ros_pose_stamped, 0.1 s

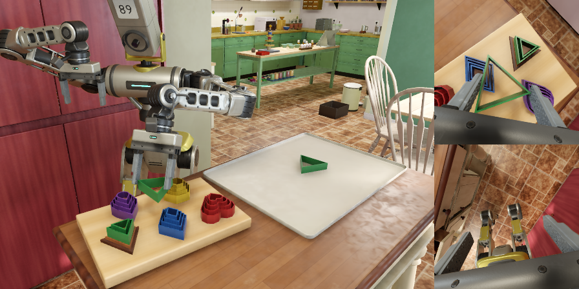R 324 -106 252, 0 0 -100, 0 -100 0, 110. L 608 206 147, 43 -6 -90, -13 -99 0, 73. Base. Camera 1269 465 546, -91 -14 -40, -15 99 1
right_pose: {position: {x: 0.3243, y: -0.1065, z: 0.2520}, orientation: {x: 1.000, y: 0.000, z: 0.000, w: 0.000}}
right_gripper: {position: 0.1100}
left_pose: {position: {x: 0.6083, y: 0.2057, z: 0.1465}, orientation: {x: 0.973, y: -0.062, z: 0.223, w: 0.015}}
left_gripper: {position: 0.0728}
base: {forward: 0.0000, left: 0.0000, turn_left: 0.000}

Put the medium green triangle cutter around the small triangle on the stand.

right_pose: {position: {x: 0.3243, y: -0.1065, z: 0.2519}, orientation: {x: 1.000, y: 0.000, z: 0.000, w: 0.000}}
left_pose: {position: {x: 0.6521, y: 0.1772, z: 0.1468}, orientation: {x: 0.974, y: 0.023, z: 0.224, w: -0.006}}
left_gripper: {position: 0.0689}
base: {forward: 0.0000, left: 0.0001, turn_left: 0.000}
